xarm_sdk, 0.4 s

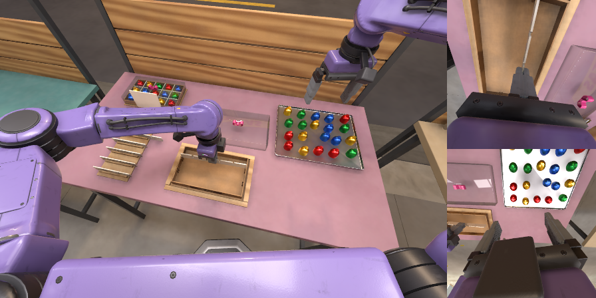R 502 -304 1104, 0 0 -100, 0 -100 0, 94. L 425 23 911, -1 -4 -100, 97 -25 0, 2. Base. Head -2 58. Camera 119 -3 1461, 53 -2 -85, -3 -100 0
right.set_servo_cartesian([502.4, -304.1, 1104.0, -180.0, -0.1, 0.0])
right.set_gripper_position(850)
left.set_servo_cartesian([425.4, 23.3, 910.9, 179.9, 2.5, 75.5])
left.set_gripper_position(18)
base.move(0.0, 0.0, 0.0)
head.move(-2.0, 57.9)

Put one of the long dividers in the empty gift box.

right.set_servo_cartesian([502.5, -303.8, 1104.0, -180.0, -0.1, 0.0])
left.set_servo_cartesian([425.9, 26.5, 896.4, 180.1, 1.9, 75.3])
left.set_gripper_position(0)
